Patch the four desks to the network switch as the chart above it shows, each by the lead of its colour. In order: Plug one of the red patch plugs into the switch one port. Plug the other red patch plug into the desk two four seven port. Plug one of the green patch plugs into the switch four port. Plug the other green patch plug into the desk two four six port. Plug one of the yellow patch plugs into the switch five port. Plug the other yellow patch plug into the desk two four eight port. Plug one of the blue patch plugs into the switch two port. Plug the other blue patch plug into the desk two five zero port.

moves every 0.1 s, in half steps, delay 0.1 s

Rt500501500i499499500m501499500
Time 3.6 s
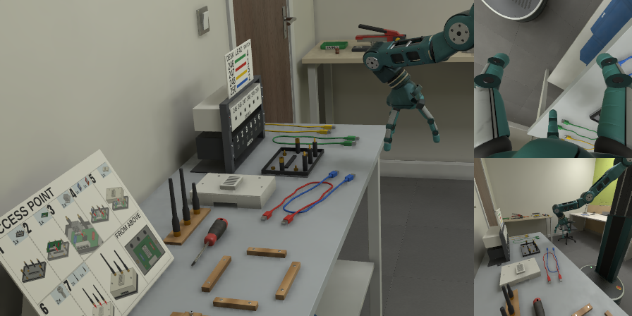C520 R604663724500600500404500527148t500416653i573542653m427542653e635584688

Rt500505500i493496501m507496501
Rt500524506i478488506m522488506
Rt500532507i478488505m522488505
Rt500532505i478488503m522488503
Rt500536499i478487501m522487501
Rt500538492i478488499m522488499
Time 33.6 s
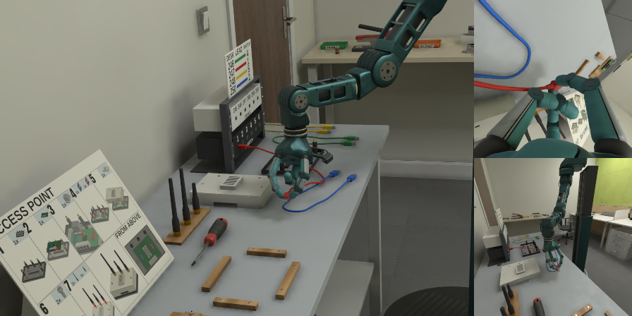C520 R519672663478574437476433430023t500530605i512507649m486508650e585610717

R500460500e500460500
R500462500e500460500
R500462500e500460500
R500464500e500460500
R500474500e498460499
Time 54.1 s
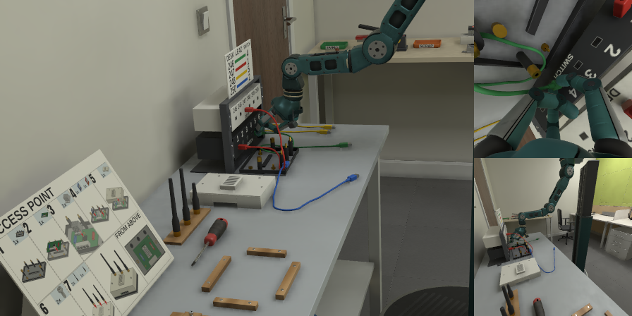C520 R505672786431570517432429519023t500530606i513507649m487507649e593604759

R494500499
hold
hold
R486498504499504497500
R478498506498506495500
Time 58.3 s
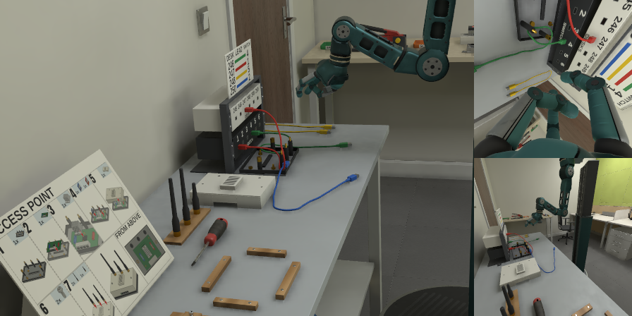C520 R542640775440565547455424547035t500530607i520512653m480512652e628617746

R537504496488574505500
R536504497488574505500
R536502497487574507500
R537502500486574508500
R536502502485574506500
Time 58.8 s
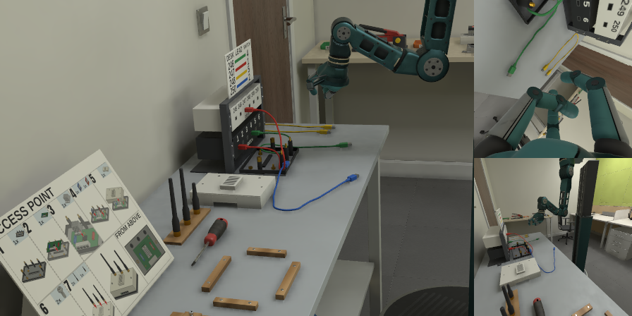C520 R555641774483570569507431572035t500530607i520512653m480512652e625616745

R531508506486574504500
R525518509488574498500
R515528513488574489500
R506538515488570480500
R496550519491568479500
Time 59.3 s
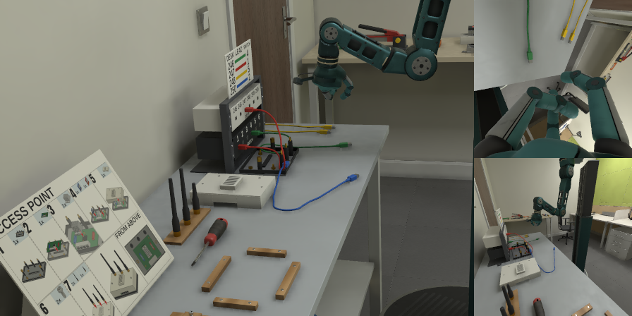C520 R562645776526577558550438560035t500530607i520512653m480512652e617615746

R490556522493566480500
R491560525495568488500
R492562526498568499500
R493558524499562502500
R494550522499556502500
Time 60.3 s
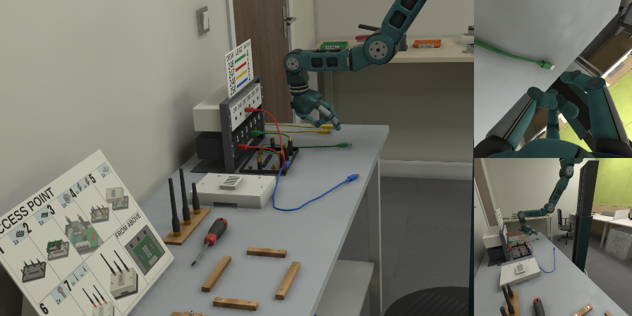C520 R561671784567574496574433495035t500530607i520512653m480512652e595605761

R501504503500506500500
R499502502
hold
hold
hold
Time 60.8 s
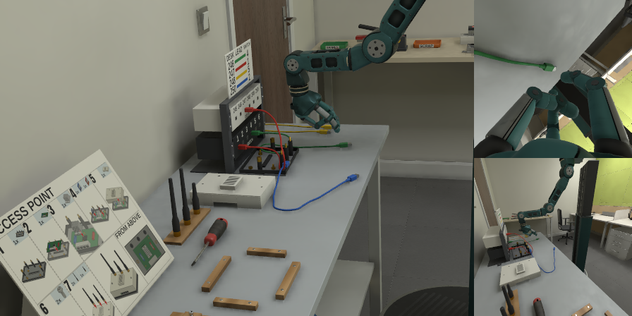C520 R561672785567574492574433491035t500530607i520512653m480512652e595604762

R505516498
R510534499
R513546498
R512550500
R510542499
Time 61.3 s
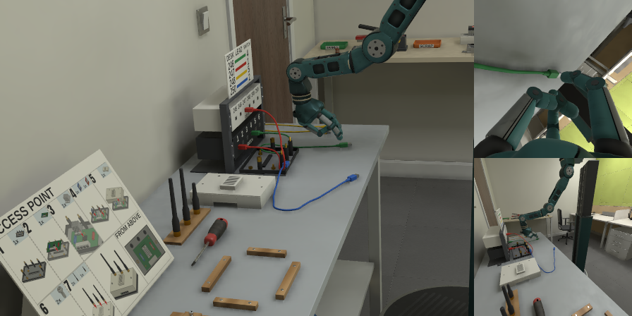C520 R563680785567574492573433491035t500530607i520512653m480512652e595604762

R507528499
R503516499
R500508500
R500504500
R502502501500502500500
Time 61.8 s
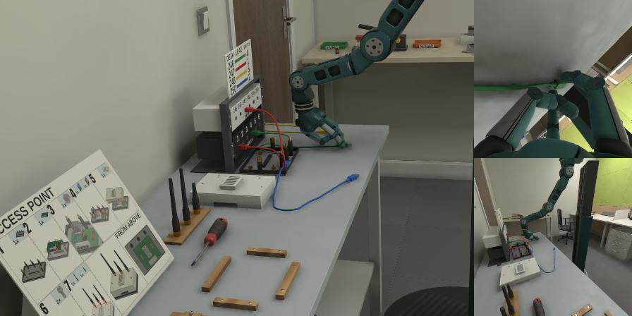C520 R564686784567574492574433491035t500530607i520512653m480512652e593603763

hold
hold
Ri492495500m509495501
Ri482490492m518490491
Ri482489490m518489490
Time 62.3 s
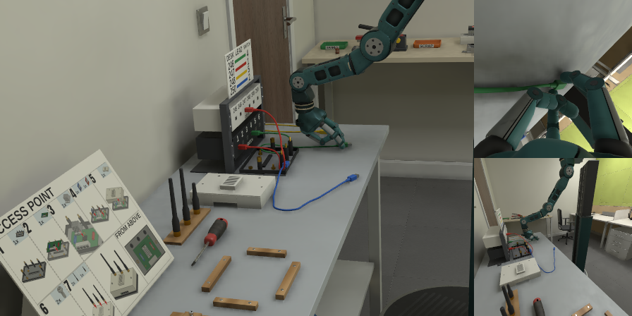C520 R564686785567574492574433491032t500530607i518511653m482511653e593603763

Ri482490489m516491491
Ri482490489m513492493
Ri482490488
hold
Ri483490489
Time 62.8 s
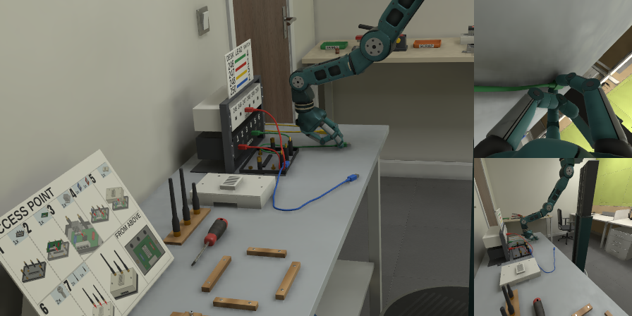C520 R564686785567574492574433491023t500530607i512507650m487508650e593603763

Rt500500499i484491490m514492492
hold
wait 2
R497486498
R494468499500498500500
R489444499500486500500
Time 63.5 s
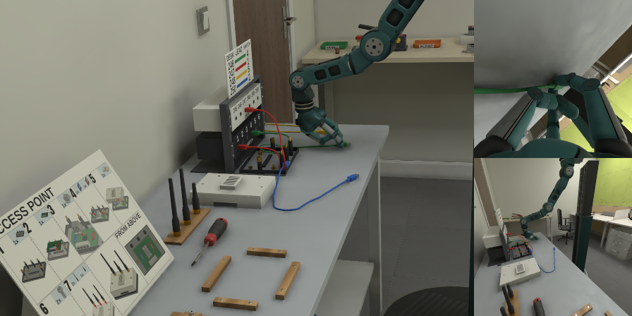C520 R564685785567574491574433491023t500530606i512507650m487508651e594604763

R490424497500470500500
R495420493500454500500
R499424490501440498500
R501428489501434498500
R503432490499432497500
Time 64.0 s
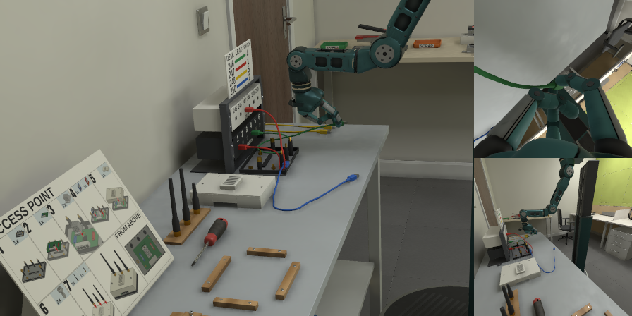C520 R562666784565575514573434515023t500530606i512507650m487508651e600608757

R505432491500432500500
R507432492503432504500
R506438490507434516500
R498448487510436524500
R486458483511436522500
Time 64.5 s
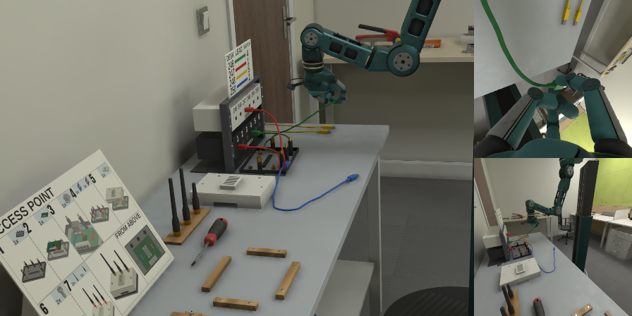C520 R562648782539577551554436554023t500530606i512507650m487508651e611613750

R473468478511434513500
R457484474510432503500
R447496472506434497500
R442500472507436495500
R441500471508436493500
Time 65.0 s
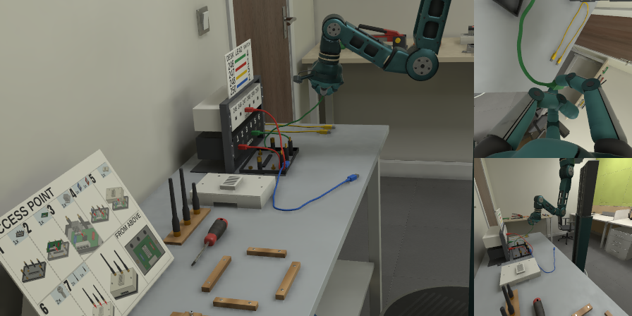C520 R552641777492574567520435574023t500530606i512507650m487508651e619615746

R442502472508436493500
R444502473507436495500
R443500475507436495500
R440500476509436496500
R439500477509436496500
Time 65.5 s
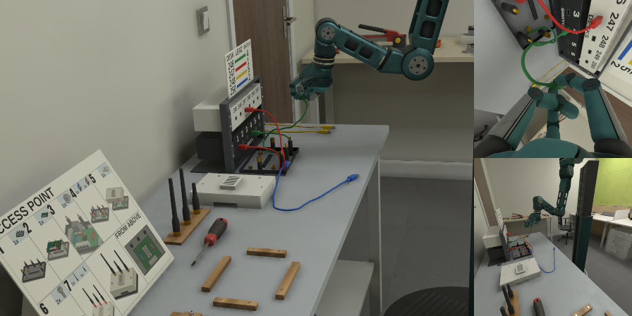C520 R535641769458570557472430565023t500530606i512507650m487508651e615615745

R439500477508436493500
R438500479507436492500
R440504480508438491500
R450516483505448487500
R458528490503462483500
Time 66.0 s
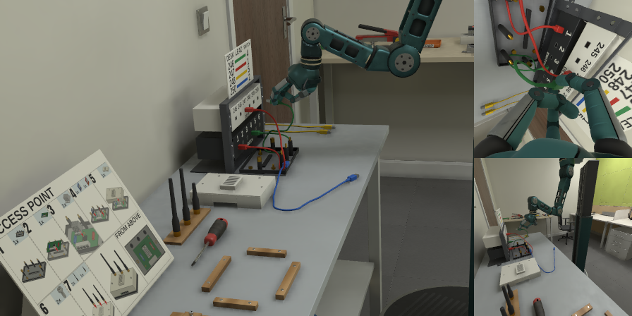C520 R516642762435571527435429528023t500530606i512507650m486508651e603611747

R459530500500478484500
R458524509500492488500
R462516511
R472508509
R483504506
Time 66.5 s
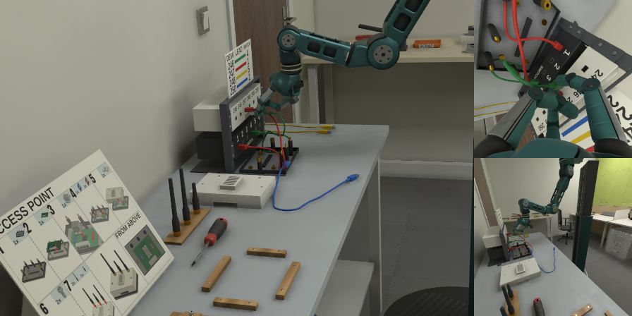C520 R506648762439577518425437518023t500530606i512507650m486508651e593605749

R492502502
hold
hold
hold
R489500503496504503500
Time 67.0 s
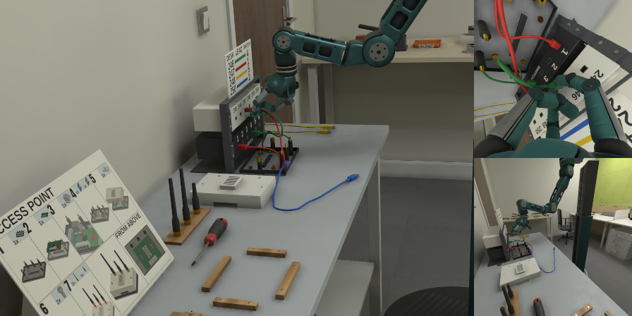C520 R504649763439577519425437518023t500530606i512507650m486508651e591604749

R478500506495506504500
R477500508
R483502506
R490500506
R497500505
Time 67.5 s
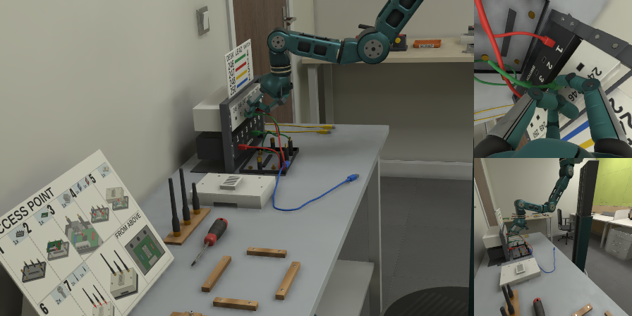C520 R499649765438577519427436522023t500530606i512507650m487508651e587602750

R499500506
R498500508
R494500503500504500500
R491500500500508500500
R488500498501512503500
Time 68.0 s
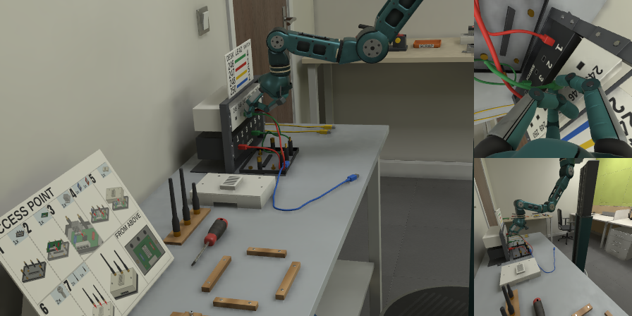C520 R499649765439577519427436523023t500530606i512507649m486508651e587601750

R484498496501514503500
hold
hold
R493500501
R493500501500500500500
hold
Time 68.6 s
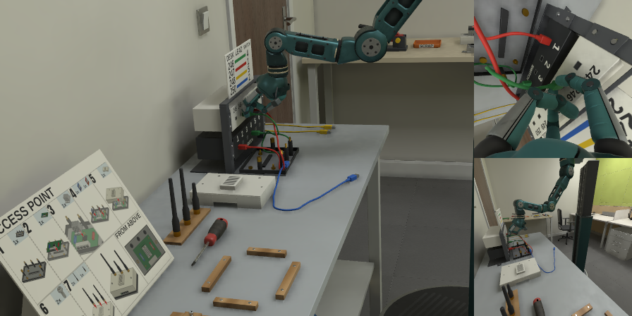C520 R498649764440576524429435528023t500530606i512507649m486508651e585600749

hold
R486500504498500499500
R478500506
R470498508
R464498512
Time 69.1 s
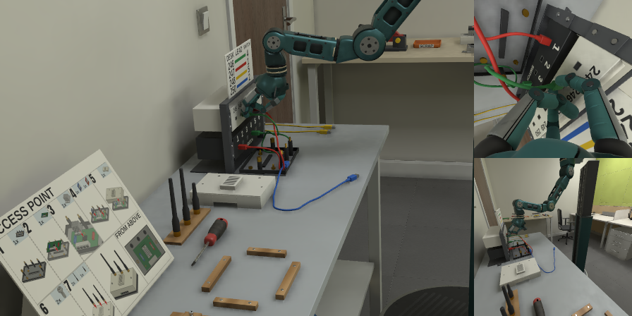C520 R497649765441577523428437528023t500530606i512507649m486508650e583599750

R467500509499500502500
R473498508t500500501
R481500505
R492500502
R496500500
